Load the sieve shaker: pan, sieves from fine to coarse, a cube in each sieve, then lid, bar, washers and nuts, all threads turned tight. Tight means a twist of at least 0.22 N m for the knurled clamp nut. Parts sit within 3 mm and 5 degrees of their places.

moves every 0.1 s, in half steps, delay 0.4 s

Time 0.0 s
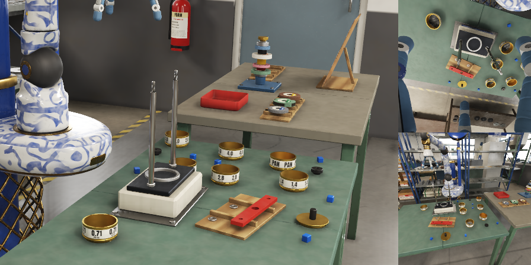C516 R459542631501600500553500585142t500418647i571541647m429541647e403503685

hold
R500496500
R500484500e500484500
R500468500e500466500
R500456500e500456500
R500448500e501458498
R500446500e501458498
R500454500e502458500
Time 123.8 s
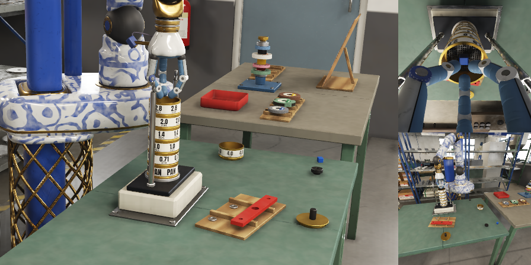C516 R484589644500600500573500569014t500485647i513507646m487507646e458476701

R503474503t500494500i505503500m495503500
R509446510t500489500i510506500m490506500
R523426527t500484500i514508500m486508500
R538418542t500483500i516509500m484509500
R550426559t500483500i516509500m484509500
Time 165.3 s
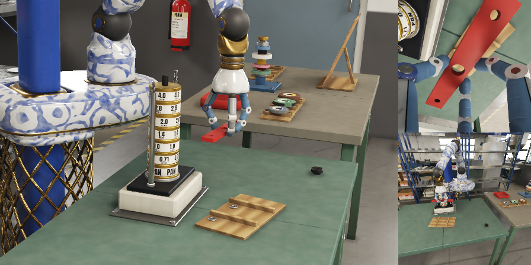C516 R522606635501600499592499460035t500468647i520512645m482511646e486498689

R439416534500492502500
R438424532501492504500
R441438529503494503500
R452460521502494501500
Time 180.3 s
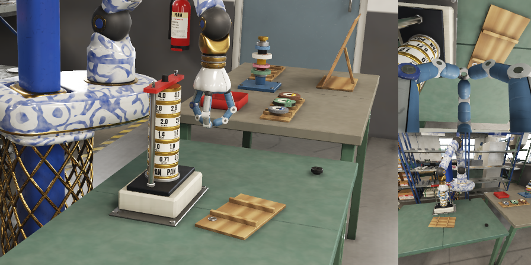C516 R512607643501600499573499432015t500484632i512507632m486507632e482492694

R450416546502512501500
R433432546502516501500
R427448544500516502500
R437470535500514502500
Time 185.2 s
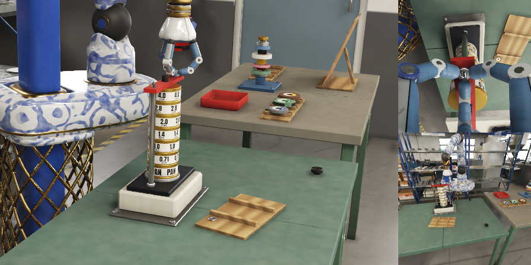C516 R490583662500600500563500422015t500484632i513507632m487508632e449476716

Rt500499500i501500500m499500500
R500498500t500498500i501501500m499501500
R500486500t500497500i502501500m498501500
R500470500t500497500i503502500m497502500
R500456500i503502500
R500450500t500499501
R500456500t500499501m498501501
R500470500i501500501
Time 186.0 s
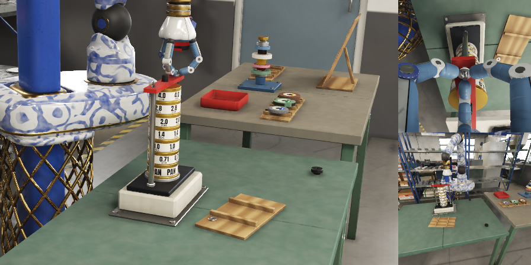C516 R490583662500600500563500422017t500483632i514508632m486508632e448476717

R502484500
hold
hold
hold
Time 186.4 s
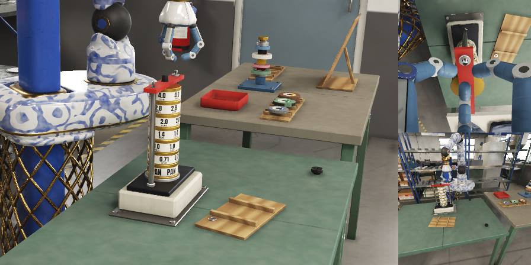C516 R490574662500600500563500422023t500480632i517510632m483510632e443475719

B501497501
B503490502
B504483503
B503485503
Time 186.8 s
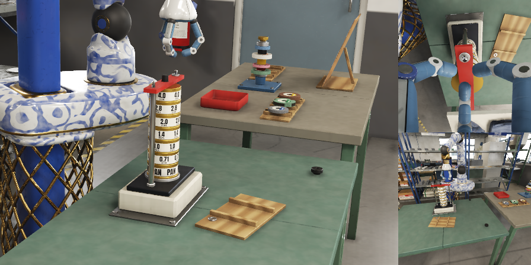C516 R490571662500600500563500422025t500480633i518510633m482510633e443475719

hold
hold
hold
hold
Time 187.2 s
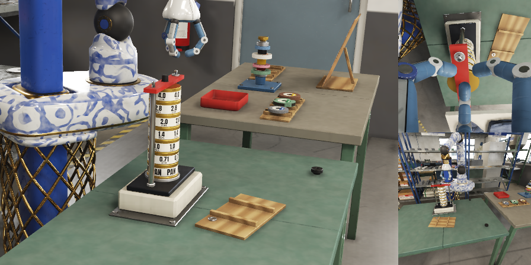C516 R493571660500600500563500422025t500480633i518510633m482510633e445475717

hold
hold
R516508492500502500500t500498500i502501500m499501500
R538520478t500493500i507504500m494504500
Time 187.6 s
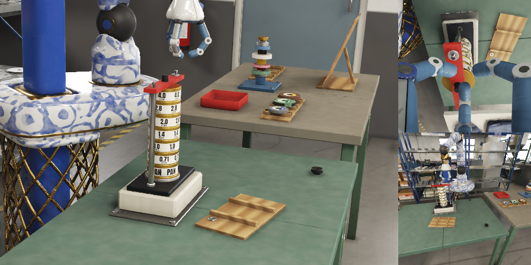C516 R494571659500600500563500423025t500480633i518510633m482510633e447475716

R556544467500504500500t500488501i511507501m489506501
R560564460500504500500t500487506i514508508m485508508
R553582456t500484513i515509513m485508513
R540594455t500486512i512507511m488507511
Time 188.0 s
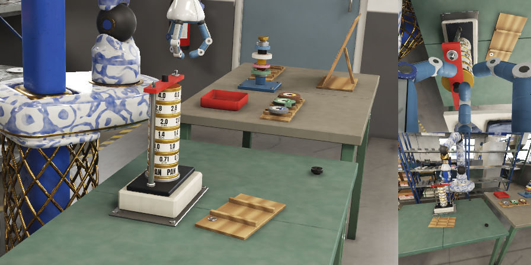C516 R495571659500600500563500422025t500479633i518510633m482511633e448475715

R526600456i508504506m492505506
R516602457t500496502
R514602457
R516604459t500498499
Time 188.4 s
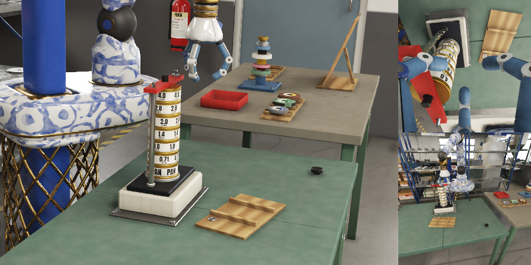C516 R506581652499600501561501421053t500466637i530517638m470517638e468479707

R520602458
R522602457t500499500
R523602455
R523600455498498499500
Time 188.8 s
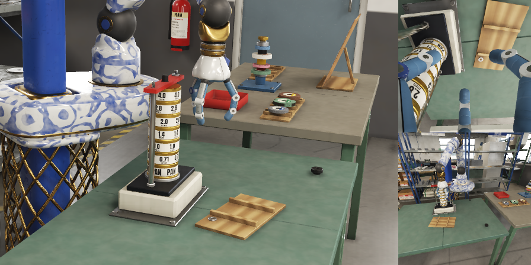C516 R511603643499600501561501421077t500455647i541523647m459524646e484489695

R520600458
R517594463
R510578475
R505556488
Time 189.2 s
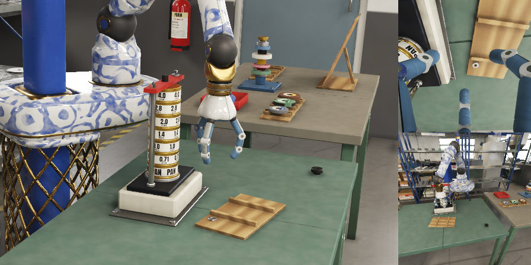C516 R517627633499600501561501421078t500453646i541523647m459524647e495504682

R501528498
R500508500500500498500
R500500500
hold
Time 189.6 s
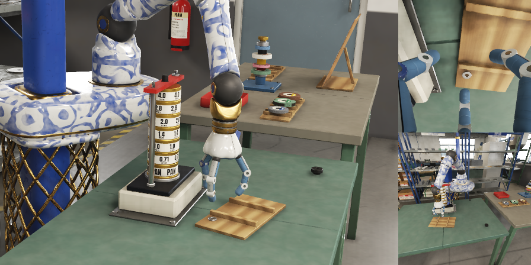C516 R520646625499600500562501421078t500453646i541523647m459524647e501521672

R502502500
R503512503
R503524505
R503526503
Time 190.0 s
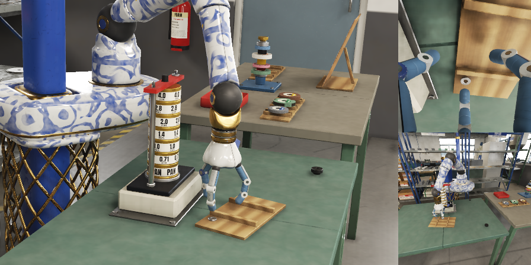C516 R520650625500600500562500421078t500453646i541523647m459524647e501523670

R500520502
R498510500
R498504499
R496504493
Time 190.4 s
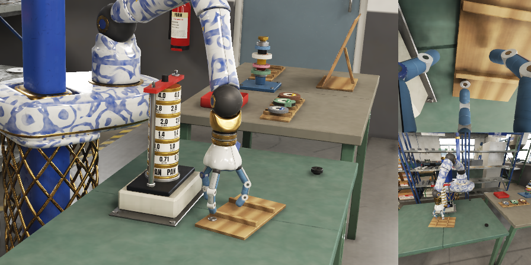C516 R521653625500600500562500421078t500453646i541523647m459524647e502525669

R493504489
R491502488m498501501
R491502488
R494502491m497501501
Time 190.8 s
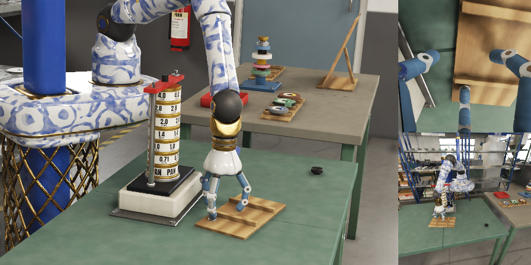C516 R521655625500600499562500421078t500453646i541523647m460524646e502527669

R497498497
R498488500
R500482500m498500501
R500484500m500499500
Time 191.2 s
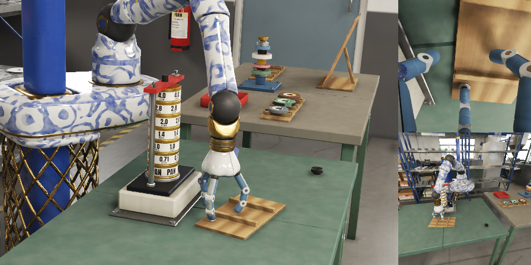C516 R520655623500600499562500421077t500453646i541523647m461523646e501527668

hold
hold
Rm501500500
R500500498t500503500i497499500m503499500
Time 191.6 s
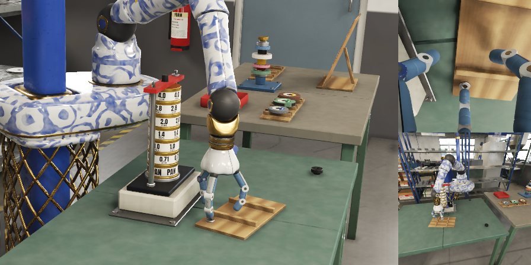C516 R519653622500600500562500421079t500453646i541523647m458524647e500526668

R496500491t500508494i493496493m508496494
R494502483t500511490i489494489m511494489
R493502479t500512487i489494487m511494487
R491502480t500511491i490495492m509495491
R491502480t500508496i491495496m509495496
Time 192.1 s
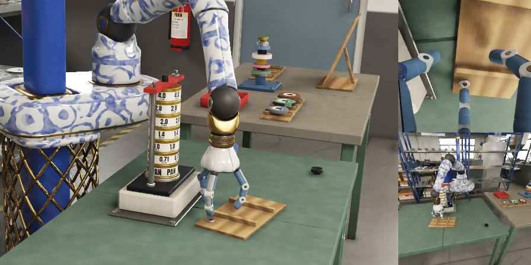C516 R519652622500600500562500421075t500455646i540523646m460523647e500526668

R493502479i491495499m509495499
R493504479t500503500i495497500m505497500
R491502480t500504500i496497500m505497500
R491502480t500505500
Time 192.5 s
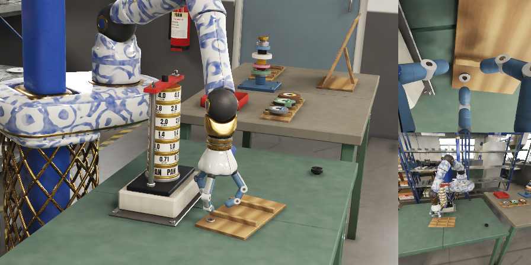C516 R518653618500600500562500421044t500470633i526515633m474515633e499527666

R493502481t500502499i499499499m501499499
R495502489t500503499i496498498m503498498
Ri499500500m501500500
Rt500501500i499500500m502499500
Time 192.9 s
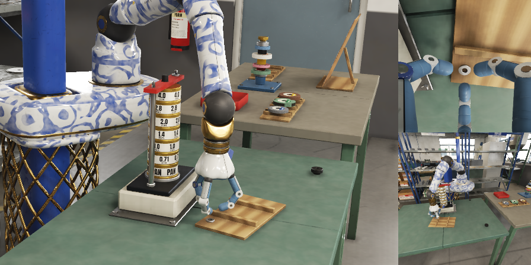C516 R516653613500600500562500421030t500475633i519511633m481511633e498529663

Rt500502499i497498498m504498498
R500502500t500502500i501500500m499500500
R500514502t500501501i501501501
R503528503
R502530501m499501501
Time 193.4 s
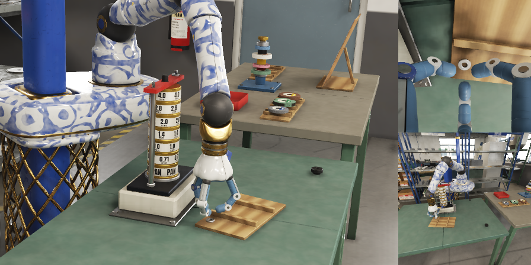C516 R515654611500600500562500421024t500478632i516510632m483510632e497531662

R500522500
R498510500
hold
Ri501499500
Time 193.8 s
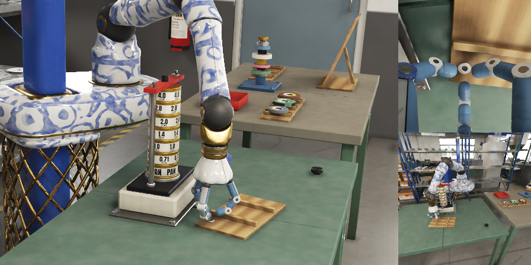C516 R515657611500600500562500421023t500480633i517510632m483509632e497533661

hold
Ri502499500
Rt500503500i498498500m502499500
Rt500505500i496498500m504497500
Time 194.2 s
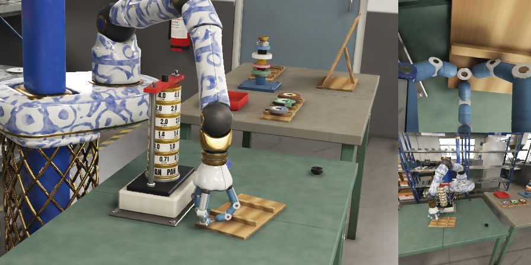C516 R515660612500600500562500421024t500480633i516510632m483510633e497535660

R500500500500498500500t500505500
Rt500504500i496498500m504497500
Rt500499500i501500500m505498500
Rt500501498i498498498m502499498
Rt500503497i495497496m504498496
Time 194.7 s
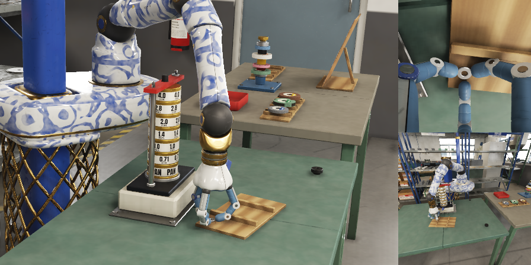C516 R515660612500600500562500421020t500482633i516509632m484509633e498535661

Rt500503498i495497497m502499497
Rt500502499i496498498m501499499
R500500500
R500492500m502499499
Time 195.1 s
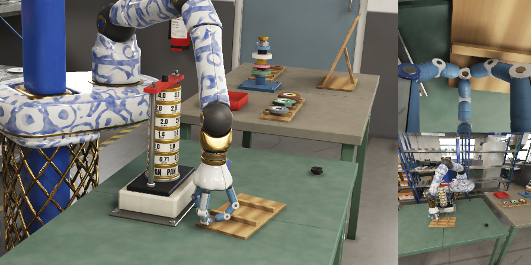C516 R515659612500600500562500422016t500483633i515508633m488507633e497535660

R500482500m503498498
R498462500i498498499m503499499
R490442502
R478422504500498500500
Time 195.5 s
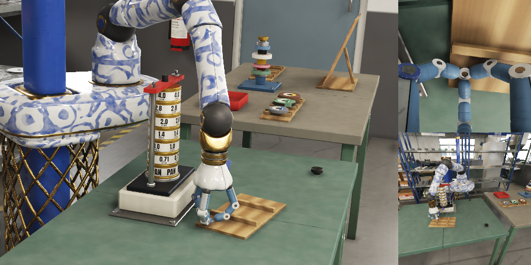C516 R515659612500600500562500422015t500484632i514508632m487507632e497535661

R467410508500496500500m502498498
R461404510500496500500
R461402510500496500500t500503499i496498498m503498498
R468398510m503497498
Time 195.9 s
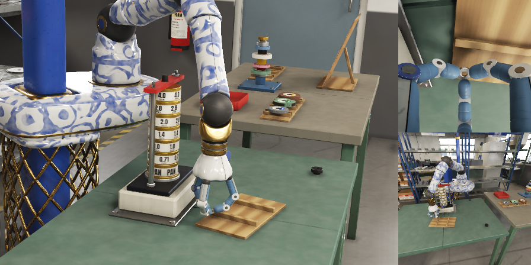C516 R515654612500600500562500422015t500484632i514508632m487507632e496529662

R474396511502498501500
R484396510t500503498
R490394509
R490394509500502502500
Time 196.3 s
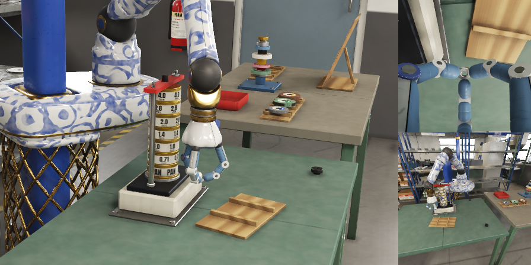C516 R508635613500600499564499423015t500484632i514508632m487507632e489512668

R488394509
R478398512502504501500
R469402514502504500500
R453410518500504500500
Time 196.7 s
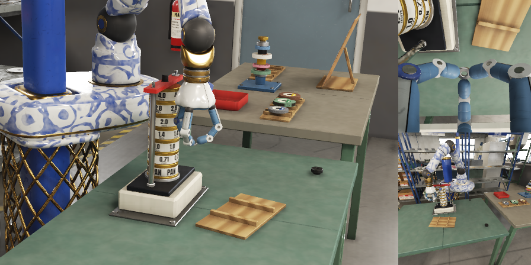C516 R503610616501600499565499424015t500484633i513508632m487507632e483498677

R440418524
R432432526
R430448524
R439470520
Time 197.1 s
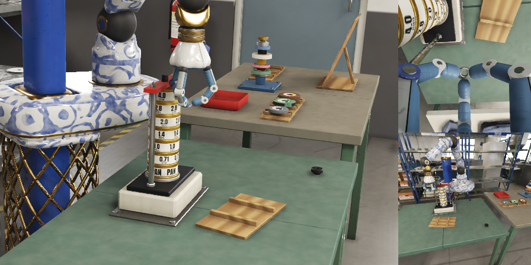C516 R498589618501600499563499423015t500484633i513508632m487507632e475489687

R458490515
R479500507i498498498m503498498
Rt500502499i498498499m502498499
hold
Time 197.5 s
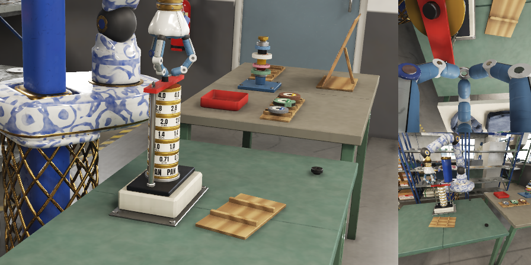C516 R485574623501600499563499422015t500484633i513508632m487507632e464481696

R500500500
R500502500t500502498m502498498
R498516499
R498528499
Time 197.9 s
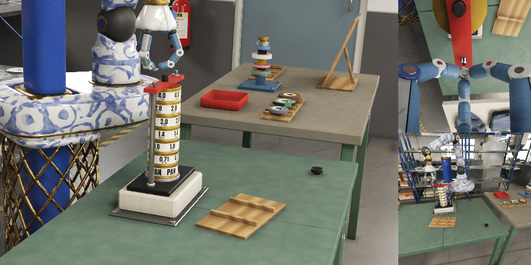C516 R479573625500600499563499422015t500484633i513508632m487507632e461480699

R498528499
R498522499
hold
hold
hold
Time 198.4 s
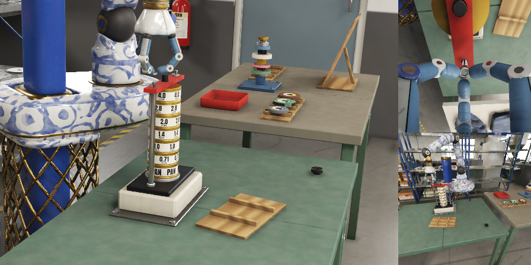C516 R478576625500600500563500422015t500484632i513508633m487507632e462480697

R502500501
R502506500
R500510500
R500510500
R500510500
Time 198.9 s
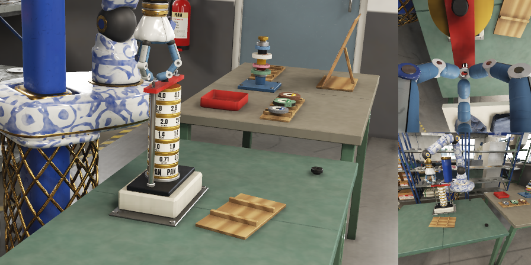C516 R478579625500600499563499422015t500484632i513508633m487506632e463481696

R498512500
R498512500
R500512500
R500510500
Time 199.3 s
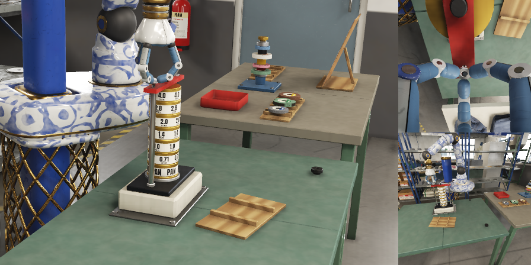C516 R478580625500600499563499422015t500484632i513508633m487506632e463481696

Rt500502499i497498497
R500498500
Ri497497498
hold
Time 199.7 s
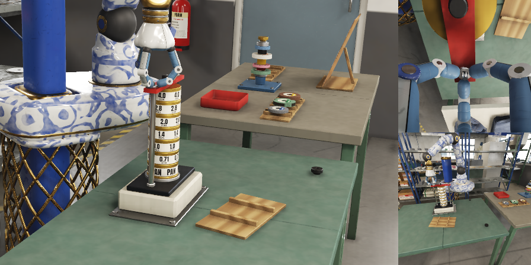C516 R478583625500600499563499422015t500484632i514508633m487506632e464482695

Rm503499499
hold
hold
Rt500501500i498499499m501499499
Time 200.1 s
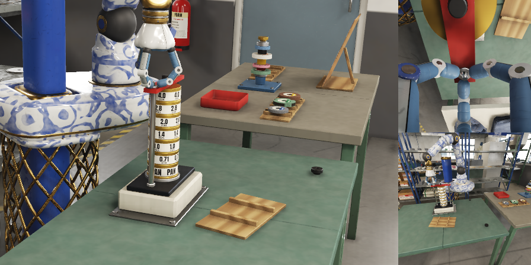C516 R478583625500600499563499422015t500484632i514508632m487506632e464482695

Rt500500499i499500500m500500499
Rt500499500i501501500m499500500
R498498500t500498500i502501500m498501500
R498488500t500497500i503502500m497502500
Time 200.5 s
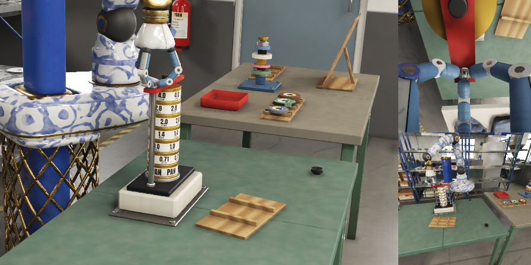C516 R478583625500600499563499422015t500484632i514507632m487506632e464482695

R500476500t500497500i503502500m496503500
R500472502
R500474500m498502501
R500484500
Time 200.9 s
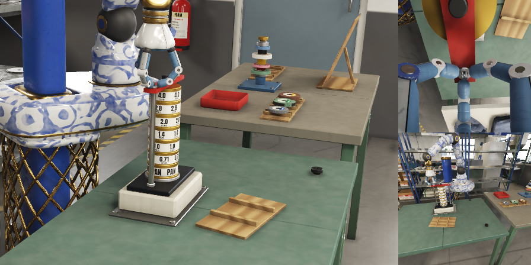C516 R478583625500600499563499422017t500483632i514508632m486506632e464482695

hold
hold
Rt500499501i501501501
Rt500492507i507504507m494504506
